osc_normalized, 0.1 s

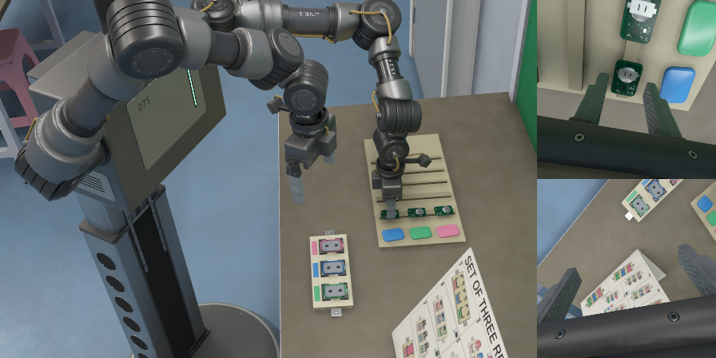R 457 8 421, 0 0 -100, 0 100 0, 110. L 467 335 43, 0 0 -100, 48 -88 0, 40. Camera 986 -834 1349, -44 59 -68, 85 52 -11

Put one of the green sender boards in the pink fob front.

[0.000, 0.000, 0.000, 0.000, 0.000, 0.000, -1.00, -0.004, -0.002, -0.020, 0.000, 0.000, 0.000, 0.27]
